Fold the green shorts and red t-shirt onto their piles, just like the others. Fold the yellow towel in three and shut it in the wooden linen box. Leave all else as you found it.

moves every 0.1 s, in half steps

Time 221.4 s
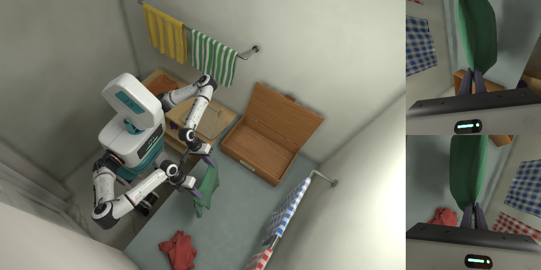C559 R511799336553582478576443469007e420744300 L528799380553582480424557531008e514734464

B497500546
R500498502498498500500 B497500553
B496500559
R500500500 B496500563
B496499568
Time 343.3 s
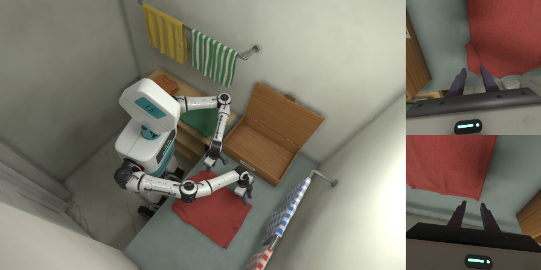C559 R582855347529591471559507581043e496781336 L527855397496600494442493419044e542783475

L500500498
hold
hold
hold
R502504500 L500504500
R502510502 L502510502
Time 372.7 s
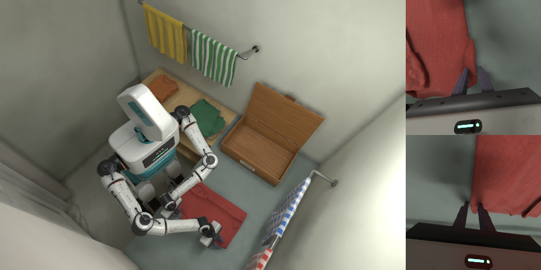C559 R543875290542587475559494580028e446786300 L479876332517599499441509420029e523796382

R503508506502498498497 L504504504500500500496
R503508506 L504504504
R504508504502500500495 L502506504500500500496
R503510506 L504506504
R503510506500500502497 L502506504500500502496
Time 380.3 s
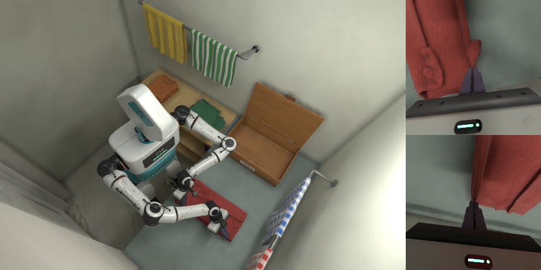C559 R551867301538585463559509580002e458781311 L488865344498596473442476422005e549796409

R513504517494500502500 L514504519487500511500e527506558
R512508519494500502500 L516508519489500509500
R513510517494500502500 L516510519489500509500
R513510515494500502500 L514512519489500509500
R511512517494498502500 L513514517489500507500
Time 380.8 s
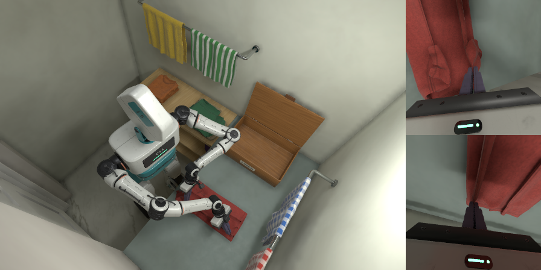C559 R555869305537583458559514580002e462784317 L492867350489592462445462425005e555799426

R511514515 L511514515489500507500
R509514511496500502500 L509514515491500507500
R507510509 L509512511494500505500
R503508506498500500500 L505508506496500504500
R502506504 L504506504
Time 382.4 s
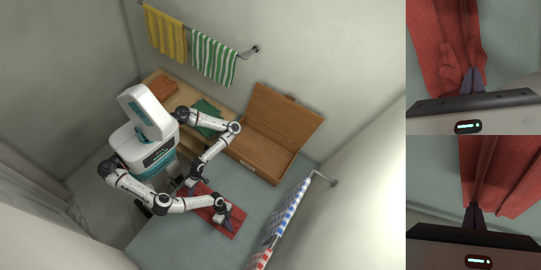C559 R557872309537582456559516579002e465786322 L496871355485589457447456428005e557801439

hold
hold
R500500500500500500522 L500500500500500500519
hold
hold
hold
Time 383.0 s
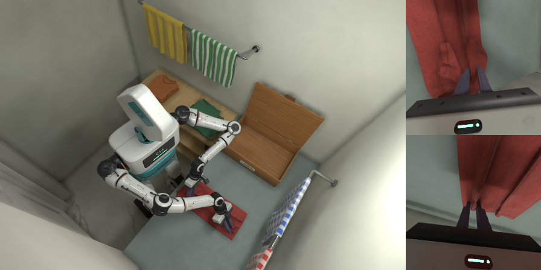C559 R557872309537582456559516579017e465787322 L496871355485589457447456428023e557801439

hold
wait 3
L500500502500500498500
R502500502502500498500 L502500502502500496500
R504500504504500496500 L502500504506500495500
R503500506504500496500 L503500506511500493500
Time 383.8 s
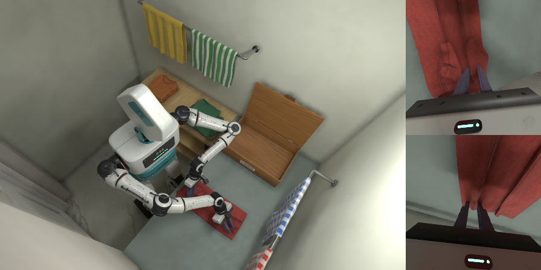C559 R557872309538582457559514579024e465786321 L496871356487590459446459427024e557801437

R507500509506498497500 L505498508513500491500
R509500511508498495500 L507498511515500489500
R509500513509500493500 L509498513517500487500
R511500517511500493500 L511498513517500487500e495480461
R514500519511500493500 L513498515517498487500e495478463
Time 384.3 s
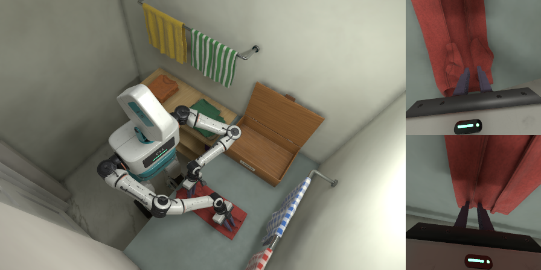C559 R560872312543583464559505581024e464787320 L499870359497596472442476422024e556797428

R516498521511500491500 L515496517517498487503
R516498521513500491500 L513494517517500487503
R511496515513500491508 L511490513517500487509
R505484508508500495500 L506480504513500491500
R500470500504500498513 L498470494506500495511
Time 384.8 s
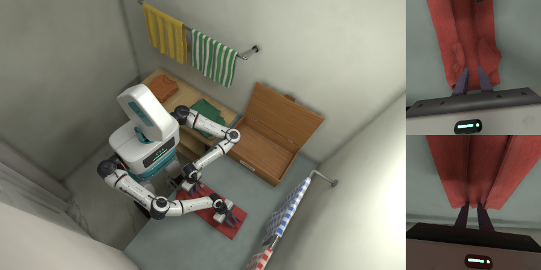C559 R563870317548583472559492580024e463787318 L502868362508599487441494419027e554792419

R498462498504498500500 L497466490504500496500
R496462498504498500509 L495466490504500496514
R497464494504500500500 L495468486504500496500
R495466494504500502500 L493470481504500496500
R491470487504500502500 L490474479506500497500
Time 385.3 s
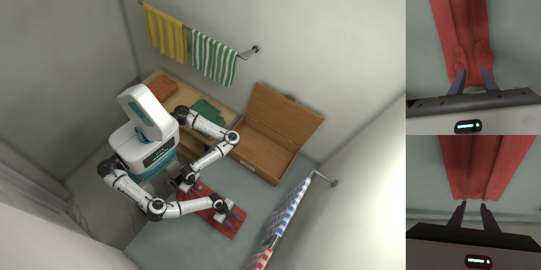C559 R562860316548584476559490580044e460781314 L500859359511599491441499419045e551787412

R485476483504500500500 L486480475506500497500
R482482478504500500500 L484486471504500496500
R480484474504500500500 L485490469504500496500
R478490472504500500500 L484492471504500496500
R478492472 L484494473504500496500e473488464
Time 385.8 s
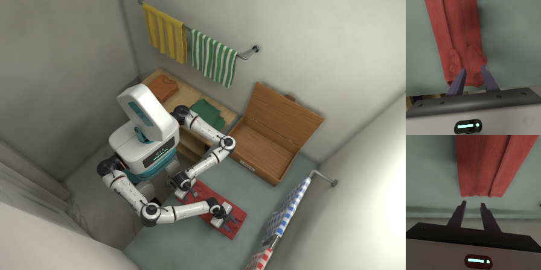C559 R557855310548585479559487580044e454778307 L496855351515599497441506419045e544784401

R482496476502500500500 L486496477
R485498483 L490498481502502498500
R489500487502500502500 L493500487
R495500494 L497500492
R498500496 L498500496
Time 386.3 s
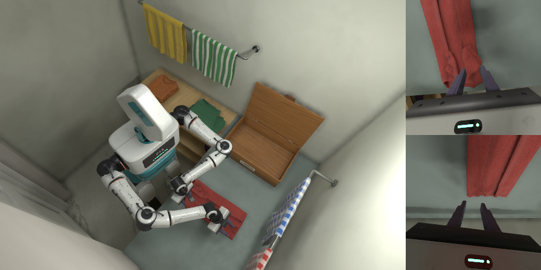C559 R554854305547586480559486580044e451777304 L494854346516599499441509420045e540783396

hold
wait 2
L500502498
L497502494500500500496
L493504487
L490506481500500500491
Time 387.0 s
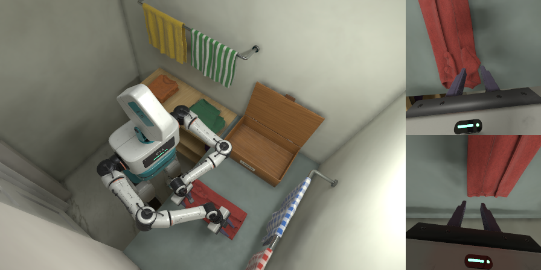C559 R554854305547586480559486580044e451777304 L493854344516599498441508420042e539783394

L488508475
L486510471498500500494
L484514471
L484518471498498502494
L486522471
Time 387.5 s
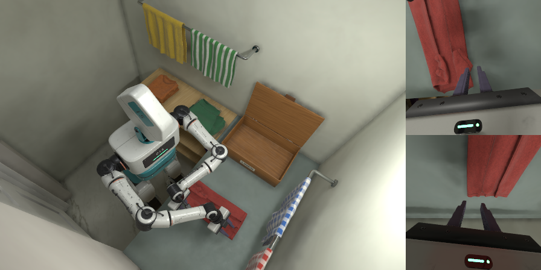C559 R554854305547586480559486580044e451777304 L489858337516599498441508419024e534786389

L488524473498500502493
L492528479
L497534486498500502500
L501536492
L502538498
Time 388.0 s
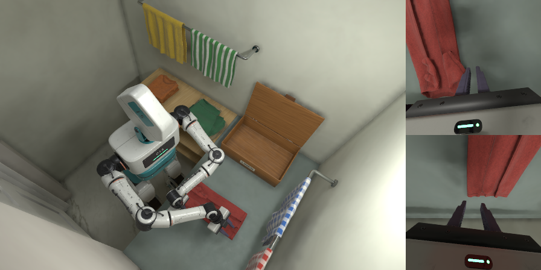C559 R554854305547586480559486580044e451777304 L487866332514599497442506419017e530791387

L502538498e498510500
L504534500e500512502
L509516511e511508511
L518502524e523496518
L522492528e528490522
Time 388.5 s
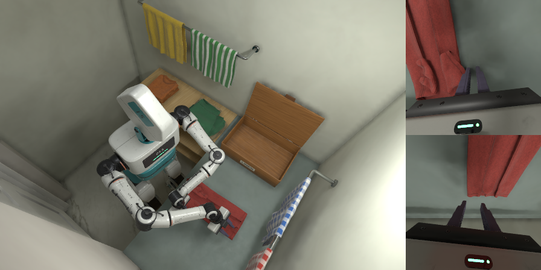C559 R554854305547586480559486580044e451777304 L490873334514599496441506419017e532793389

L522490528
L522490528500500500500
L522492530
L522494530
L522490528
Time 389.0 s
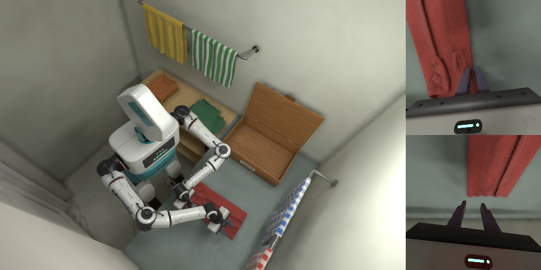C559 R554854305547586480559486580044e450777304 L496870342514599496441505419017e540791396

L514480519
L507468511
L503464506
L502462504
L502462502
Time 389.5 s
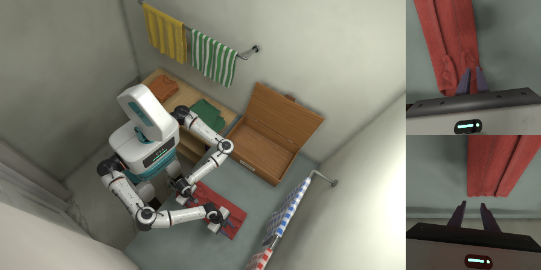C559 R554854305547586480559486580044e450777304 L498862345514599496441505419017e543787399

L502466502
L502470500
L500476500
L500484500
L500492500
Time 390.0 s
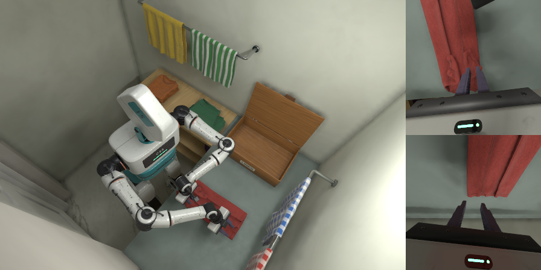C559 R554854305547586480559486580044e451777304 L498855346514599496441505419017e543783399

L500496500
hold
hold
hold
L496500498
L495502494
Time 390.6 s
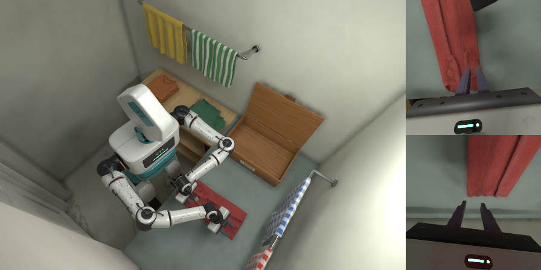C559 R554854305547586480559486580044e451777304 L498854346514599496441505419017e543783399

L489504487
L483506483e486494481
Re502502500 L478508478e480498476
L476510474
L474516472
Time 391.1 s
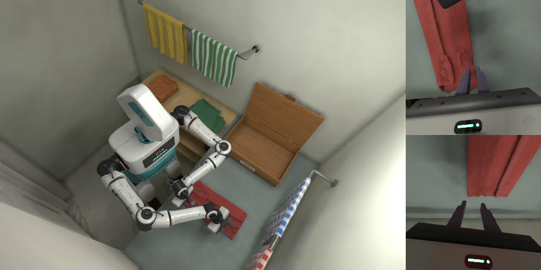C559 R554854305547586480559486580044e451777304 L493856340514599496441506419017e538783394

L474522474498502500500
L476526476
L482530480
L489538489
L494542496
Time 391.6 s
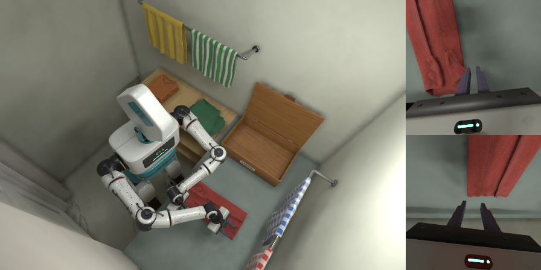C559 R554854305547586480559486580044e451777304 L488864335515599496441505420017e532788388

L498542496
L500540500
L507524511
L516510519
L522500528e526492522
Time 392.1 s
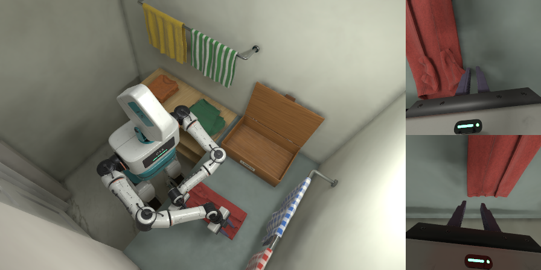C559 R554854305547586480559486580044e450777304 L489872336515599495441505420017e534793390

L523498534e528488524
L525498534
L527498534
L527498534
L525500534
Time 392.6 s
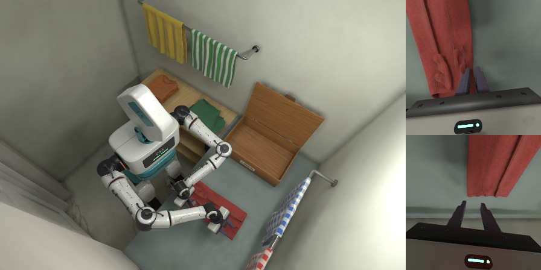C559 R554854305547586480559486580044e450777304 L496872346514599495441505420017e542791398

L525500534
L527498534
L527496534
L525496534
L525498534
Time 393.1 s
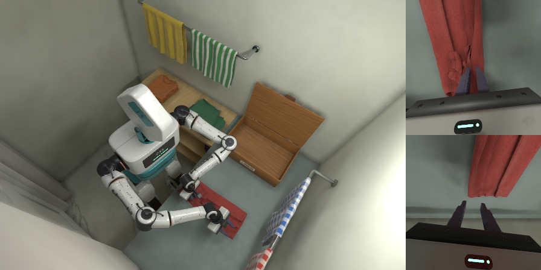C559 R554854305547586480559486580044e450777304 L503871355514599495441505420017e549790408

L525498534e519490534
L525496534e519488536
L525496536e519488538
L525496536e519490540
L525490532
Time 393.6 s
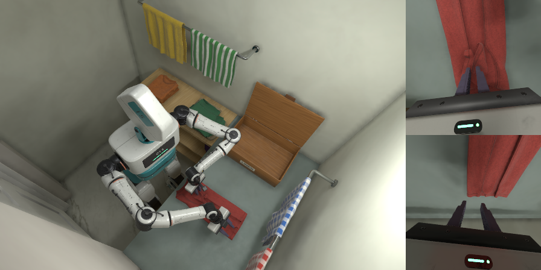C559 R554854305547586480559486580044e450777304 L510870365514599495441505420017e554787419

L520480524500500502500
L515468515498500502500
L513462509496500502500
L511460507498500502500
L510460505498500504500
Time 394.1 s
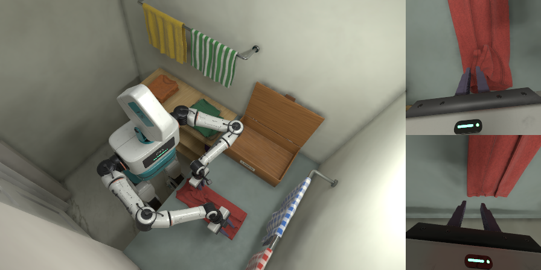C559 R554854305547586480559486580044e450777304 L514861369513599493440502420017e557783428

L512460503496500504516
L516462501494500503500
L518466499494500505525
L516472499496500506500
L516476499496500504517
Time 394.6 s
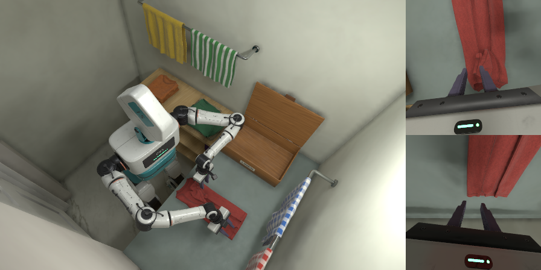C559 R554854305547586480559486580044e450777304 L518851370508599487441495420042e559779438

L510484499
L506492498
hold
hold
L500500500
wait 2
R498500500502502500500 L504500498498500500500
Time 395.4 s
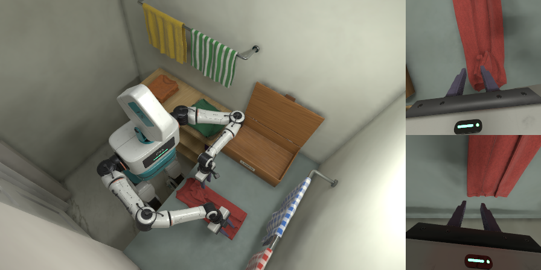C559 R554854305547586480559486580044e450777304 L520849369507599486441493420044e559778440

R498500500504506498500 L508500497498502500500
R498498498508510499500 L514500495498504500500
R498498498510514499500 L521500494498506498500
R496498498514520499500 L529500490498508498500
R496498498518526499500 L535500489498508498500e501498514
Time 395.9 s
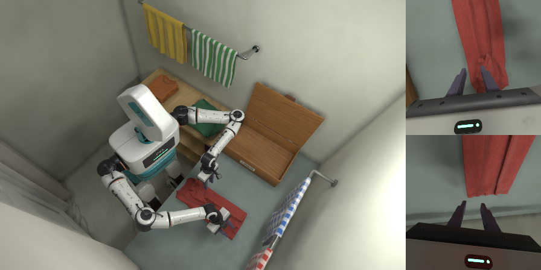C559 R553854305546587482567479571044e450778303 L525849368508598484437493423044e559779442

R496498496518528499500 L539500487496510498500e501494518
R496500498518528497500 L539500485496512496500
R496500498520528498500 L537500487496510496500
R496498498520528498500 L537500487496510498500
R496498500520528500500 L537500485496510498500
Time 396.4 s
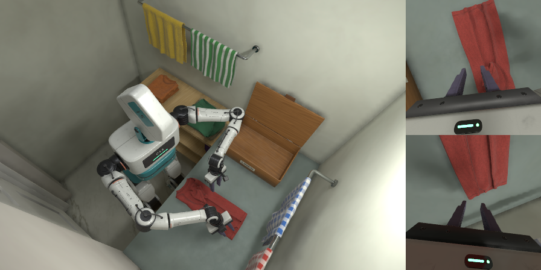C559 R552853304543589486582468548044e450779303 L534849365509598481430492429044e559779447

R498500498520528500500 L535502485496510496500
R498500498520528498500 L535502485496510496500
R498500498518528497500 L535500485496510498500
R498500498518528497500 L533498485496510498500
R498500500520526498500 L534500483496512496500
